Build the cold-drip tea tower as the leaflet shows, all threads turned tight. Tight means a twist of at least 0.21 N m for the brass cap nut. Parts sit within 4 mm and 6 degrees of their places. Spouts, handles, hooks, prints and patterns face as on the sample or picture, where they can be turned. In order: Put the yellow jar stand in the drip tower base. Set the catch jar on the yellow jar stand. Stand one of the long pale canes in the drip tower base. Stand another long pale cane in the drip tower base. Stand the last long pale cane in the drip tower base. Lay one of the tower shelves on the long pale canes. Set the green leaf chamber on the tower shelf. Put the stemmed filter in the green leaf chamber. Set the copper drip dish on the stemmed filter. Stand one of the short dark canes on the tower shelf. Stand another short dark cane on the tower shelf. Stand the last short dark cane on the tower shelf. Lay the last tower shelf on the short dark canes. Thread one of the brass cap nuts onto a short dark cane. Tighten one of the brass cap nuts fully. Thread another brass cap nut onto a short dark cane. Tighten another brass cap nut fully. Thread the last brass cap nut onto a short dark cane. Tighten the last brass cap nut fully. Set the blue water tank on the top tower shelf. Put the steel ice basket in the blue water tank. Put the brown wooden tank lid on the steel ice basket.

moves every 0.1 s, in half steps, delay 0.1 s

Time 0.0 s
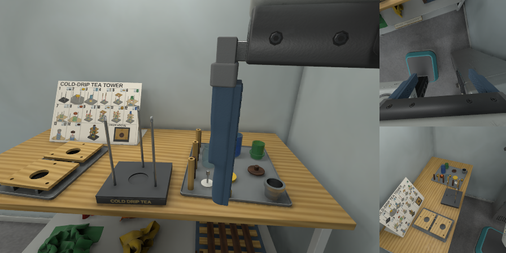C521 R519522272500600500597500474110e438433236

hold
B502500498
B508500492
B516500483
B524499472
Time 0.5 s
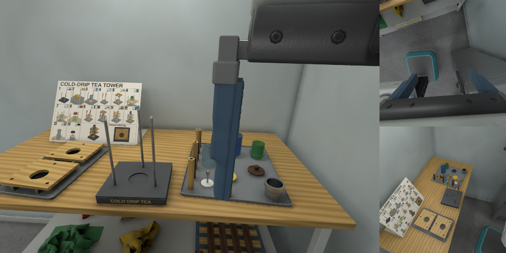C521 R520522273500600500597500474110e439433238

B531499461
R501500498 B538499452
B543498445
B548497437
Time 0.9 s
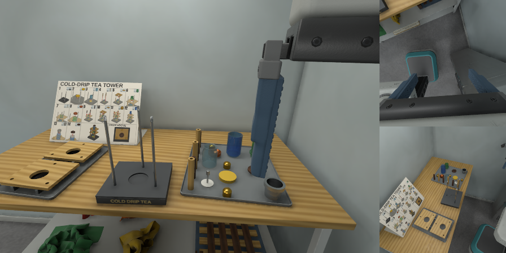C521 R528522279500600500594500466110e444433248

B551497432
B553496428
B553495426
R501500498 B551494427
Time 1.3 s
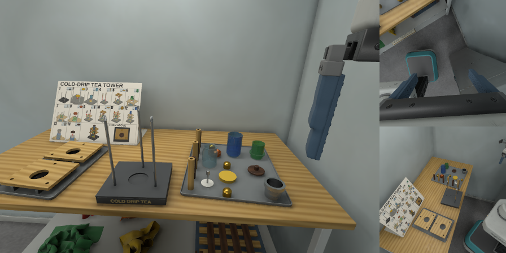C521 R543522283500600500589500454110e455433264

B549492431
B545491439
B540490451
R500500500 B534490464
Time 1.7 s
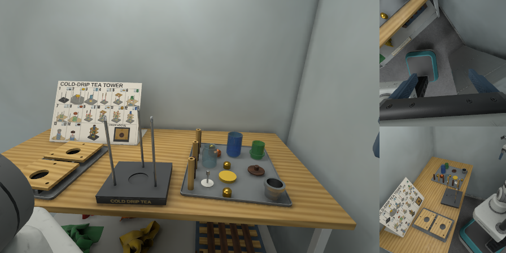C521 R558522280500600500579500438110e468433278

B528489478
R500500500 B520488490
R497498501 B513487499
hold
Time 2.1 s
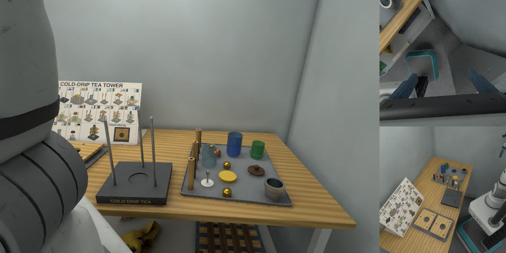C521 R565522279500600500573500432110e476433285

hold
hold
R495498513 B500500500
R492500531
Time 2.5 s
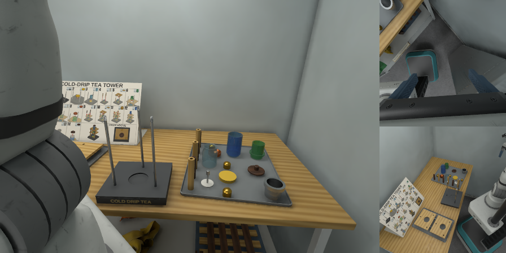C521 R565522280500600500573500432110e477433286

R484512552
R478528571500498500466
R475538585
R473542588500498500500
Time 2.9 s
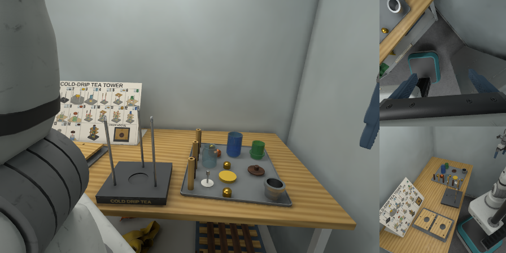C521 R561526293500600499574500433109e475433288

R473546588502498501500
R474548586502496501500
R474550586
R474550586
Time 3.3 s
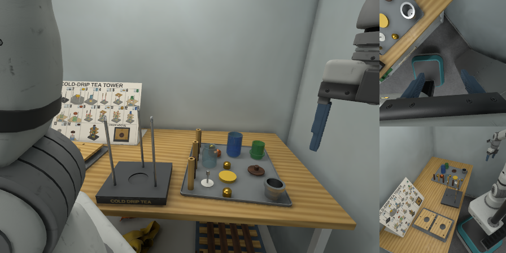C521 R556536312500600499575500434076e475433292

R474550586502498501500
R474550586502496501500
R475552585
R475552585501498498500
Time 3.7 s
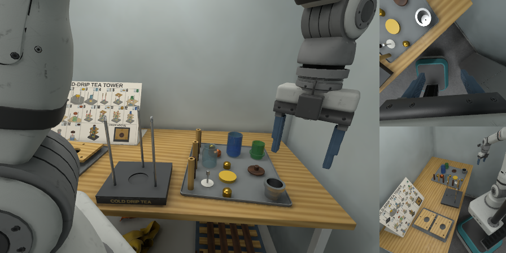C521 R549548333499600499577500436076e481435300

R476552585501496498500
R476552585502496501500
R476552585
R475552585502498501500
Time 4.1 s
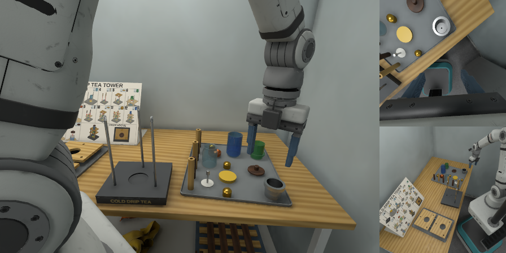C521 R545558350500600499578500437076e486438308

R473552584
R475554585502498501500
R477554584502496501500
R477554584
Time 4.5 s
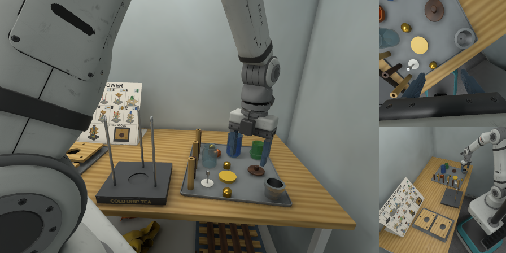C521 R540570368499600500579500438076e492444321

R476554581501498498500
R476554575501498498500
R481548563502498501500
R486538550502498501500
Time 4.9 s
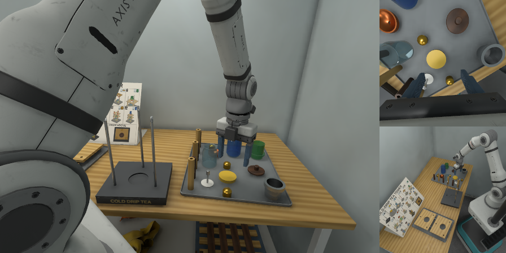C521 R535582385500600500580500440076e495453336

R491528533
R493520519
R497510507
hold
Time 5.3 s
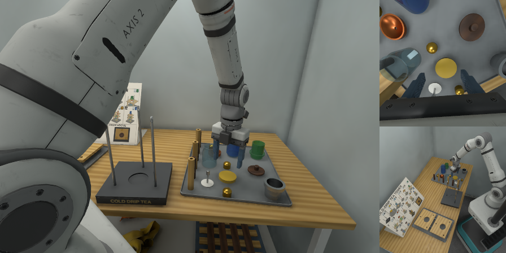C521 R533588392500600500580500441076e496458343

hold
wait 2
R501512496
R503528493
R504544489
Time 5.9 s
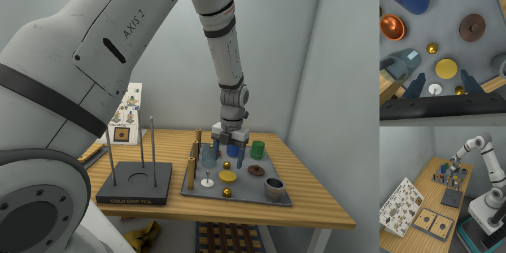C521 R533589392500600500580500441076e496459343

R505550487498498499500
R504540491
R501528496500500500500
hold
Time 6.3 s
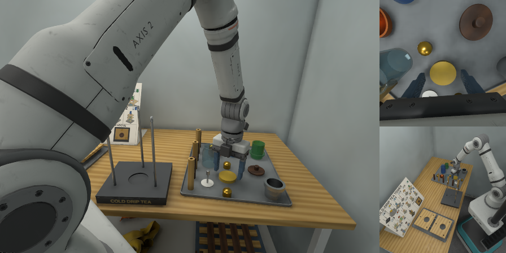C521 R534598389500600499581500441076e500464347

hold
hold
R498500499
R500500500500500500460
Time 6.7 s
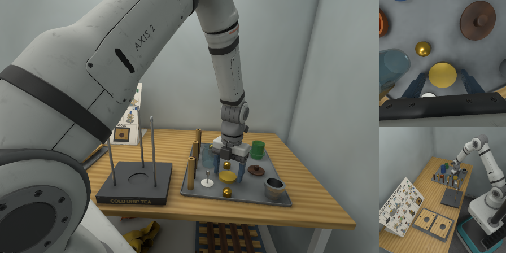C521 R534600389500600500581500441076e501465347

R500500500500500500460
R500500500500500500460
R500500500500500500460
R500498500500500500460
R500498500500500500490
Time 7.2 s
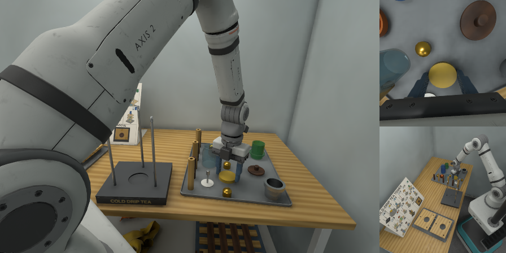C521 R534600389500600500581500441059e501465347

R500496500500500500490
R500484500500500500490
R498466499
R494440498
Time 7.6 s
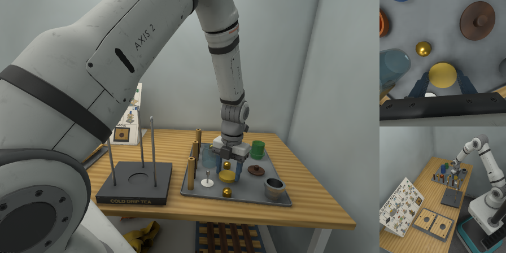C521 R534599389500600500581500441058e500464347

R490420498500498500500
R480408496
R470404494500496500500
R459406494500496500500
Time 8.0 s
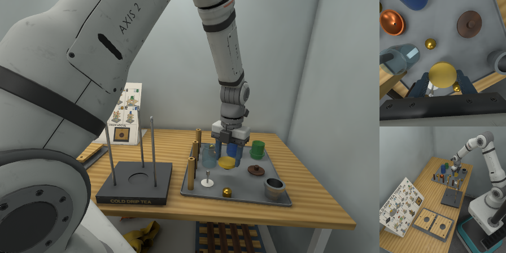C521 R532583389500600500581500442058e494455339

R451412493499496502500
R443418492499494502500
R435422491500494500500
R426428490500496500500
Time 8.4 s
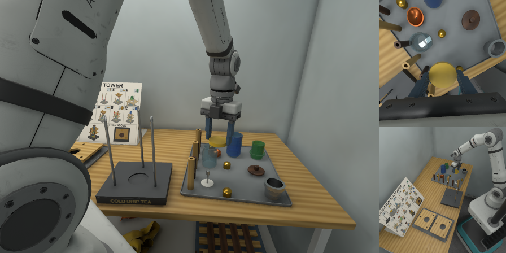C521 R521564388500600500583500445058e482444329

R422434490499496502500
R420440489499494502500
R416446488500494500500
R412450488500496500500
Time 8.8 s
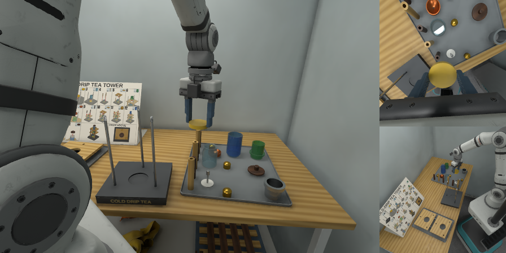C521 R505549386500600500585500448058e470437317

R409454489499496502500
R408460489499494502500
R406464488499494502500
R406470488500496500500
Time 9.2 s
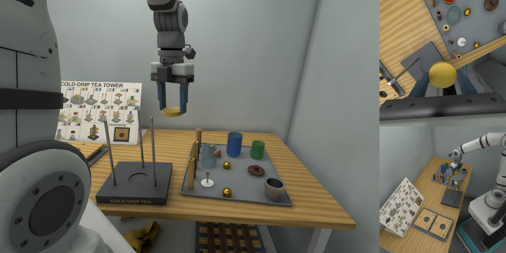C521 R485539383501600500587499451058e461433306

R410476488500496500500
R422484490499496502500
R438492492499496502500
R458502496
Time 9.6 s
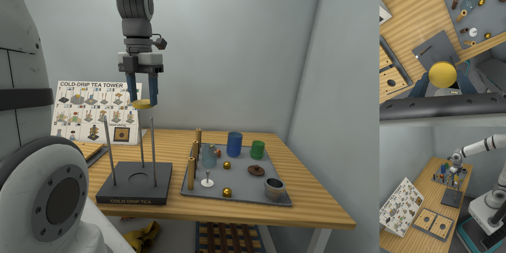C521 R466533381501600500589499454058e456432299

R473506498499498502500
R487504499
hold
hold
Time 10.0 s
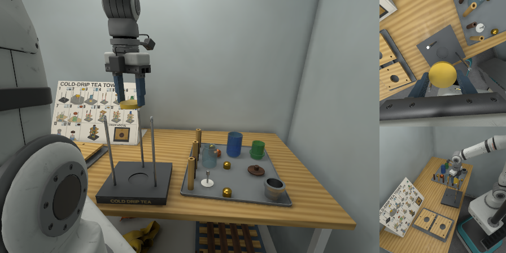C521 R459534380500600499590500456058e456431298

R500514500
R499532502
R499554502
R500572500
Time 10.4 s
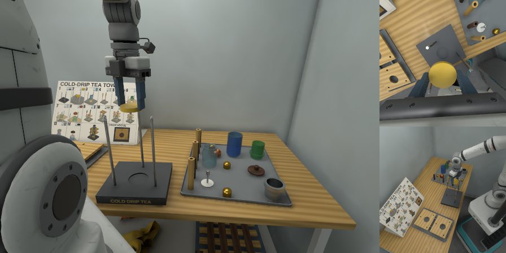C521 R459537380500600499590500456058e456432300

R500586500
R500592500
R500596500
R500596500
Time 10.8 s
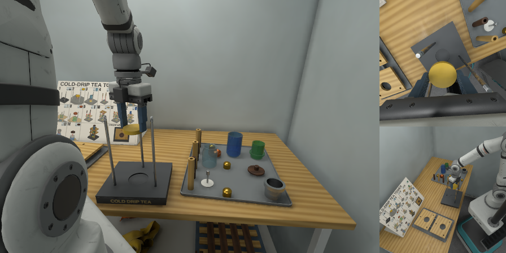C521 R459555380500600499590500456058e456434312

R501594498
R501592498
R500580500
R500566500
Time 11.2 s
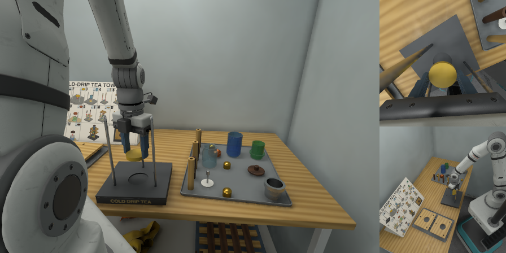C521 R459576380500600499590500456058e457440329

R500548500
R501530498
R501514498
hold
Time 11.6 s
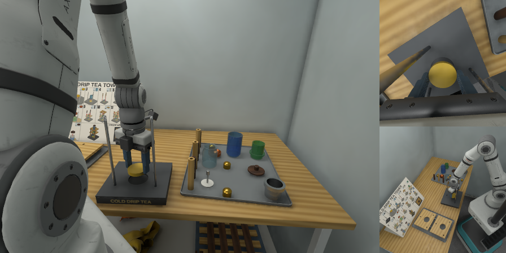C521 R459588380500600499590500456058e457445339

hold
hold
R499510502
R499522502
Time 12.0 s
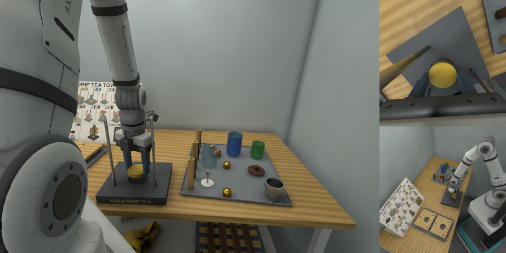C521 R459589380500600500590500456058e457446340

R499526502
R500522500
R500518500
R500514500
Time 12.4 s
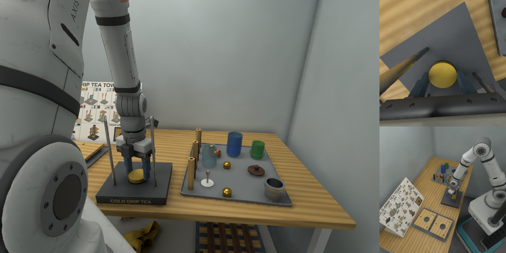C521 R459594380500600499590500456058e457449344

R500508500
hold
hold
R500500500500500500514
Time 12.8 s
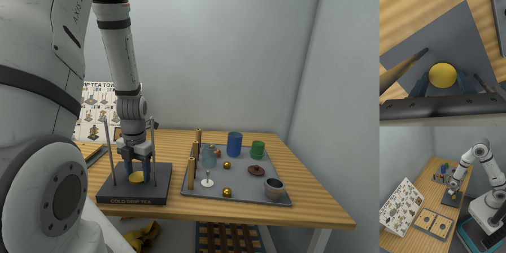C521 R459595380500600500590500456058e457450346

hold
hold
hold
R501490498
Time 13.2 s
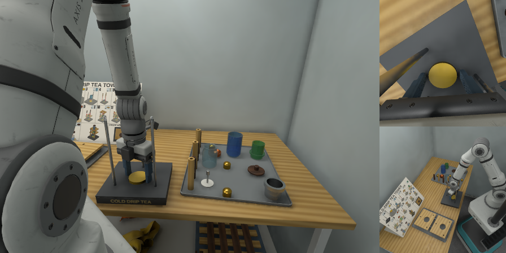C521 R459596381500600499590500456072e457450346

R501472498
R500446500
R498420499
R498400499
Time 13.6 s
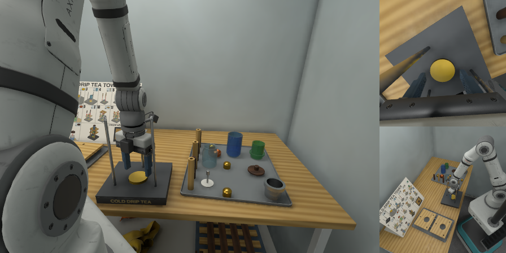C521 R459587380500600500590500456072e457446341

R500392500
R500390500
R500390500
R500390500
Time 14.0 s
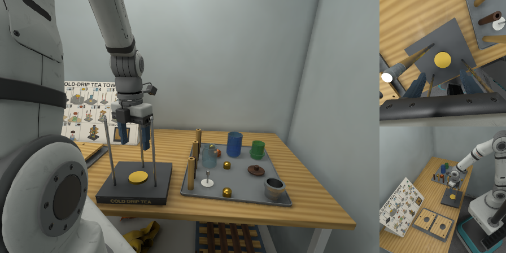C521 R459561380500600500590500456072e456435315

R500394500
R507406503498502499500
R520424510500504500500
R542450523500510500500
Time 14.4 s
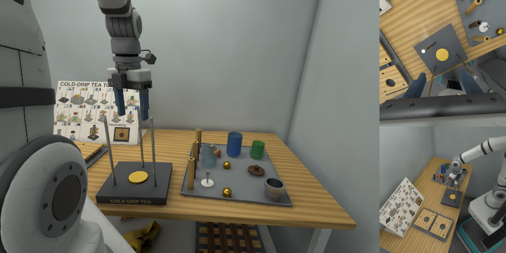C521 R460542381500600500589500455072e456432304

R569474537500516500500
R589498547498522499500
R596516550500524500500
R595530549500524500500
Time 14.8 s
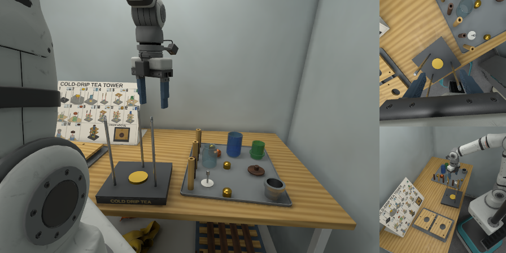C521 R476537389500600499583500444072e459433307

R593538548501526498500
R591546547501526498500
R589554547501526498500
R586560543501526498500
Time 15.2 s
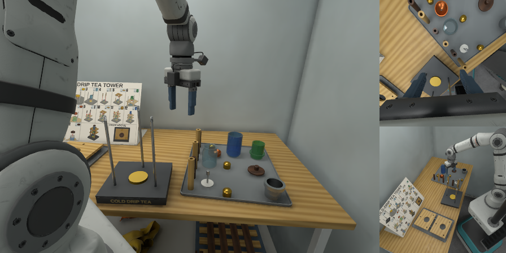C521 R496546398500600499570500429072e467438322

R582566542501526498500
R573572538501526498500
R566580535501526498500
R552582527502524501500
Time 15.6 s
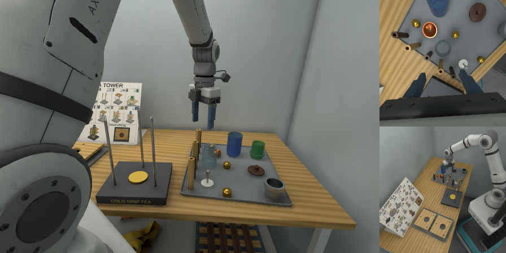C521 R513561407500600499555499417072e478447337

R536576519502524501500
R520560510501520498500
R509540506501512498500
R501522503501506498500
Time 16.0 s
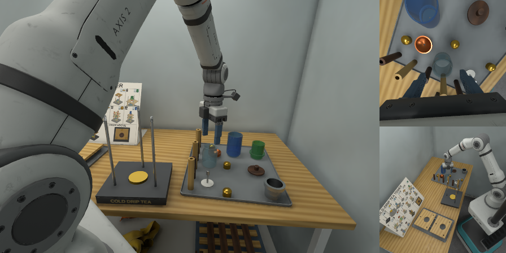C521 R520576410500600499541499409072e486457347

R500510500
hold
hold
R500514500502502501500
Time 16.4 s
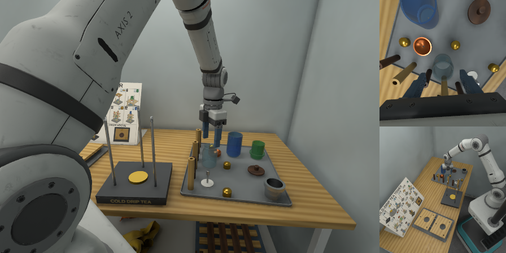C521 R521578411500600499540499408072e487458348

R498532499
R498542499
R498544499
R500538500
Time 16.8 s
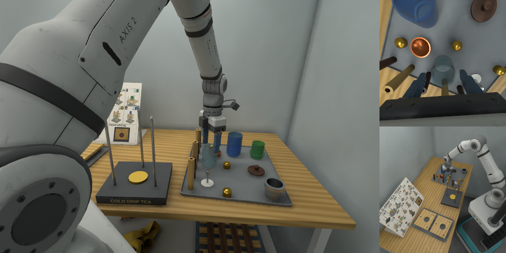C521 R520585411500600500539500408072e488461351

R501530498
R501516498
hold
hold
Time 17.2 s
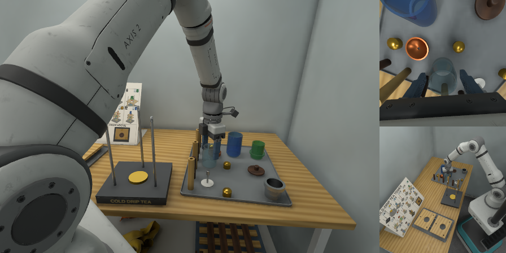C521 R520590410500600500539500408072e489464353

hold
R500500500500500500460
R500500500500500500460
R500500500500500500460
R500498500500500500460
R500498500500500500460
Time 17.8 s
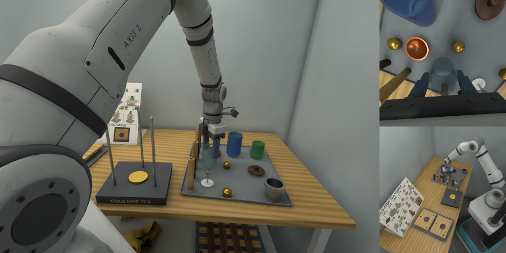C521 R520590410500600500539500408057e490464353

R500498500500500500490
R498490499500500500490
R498472499500500500490
R500448500
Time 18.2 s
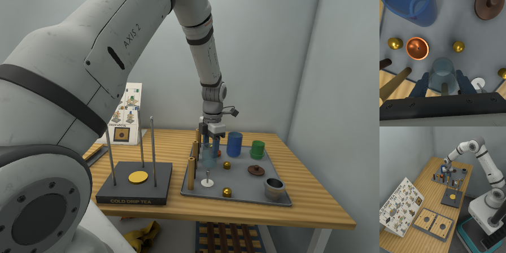C521 R520589410500600500539500408057e489464353

R500420500
R498404499
R494400498
R482404491500496500500
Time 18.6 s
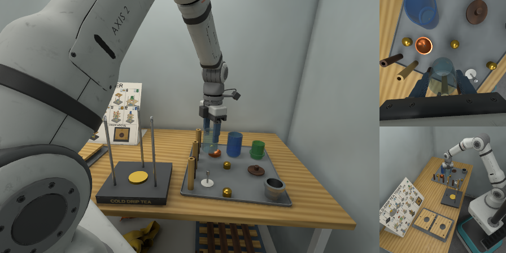C521 R520571410500600500539500408057e486456346

R463410481500488500500
R443416471500482500500
R431424463497478501500
R425432461497474501500
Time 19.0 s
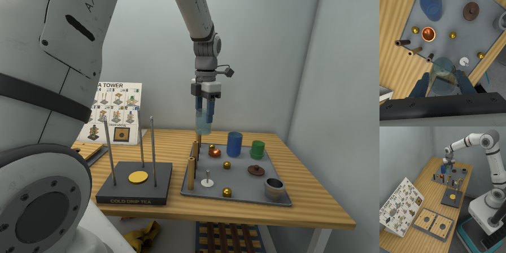C521 R511552406500600500548500412057e478446335

R421438460500472500500
R418442458500474500500
R416444458500474500500
R414448457499472502500
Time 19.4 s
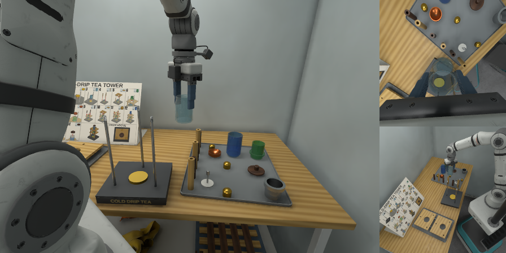C521 R493539397501600500564500423057e467437321

R412450456499472502500
R413454454499474502500
R414458457500474500500
R419464459500474500500
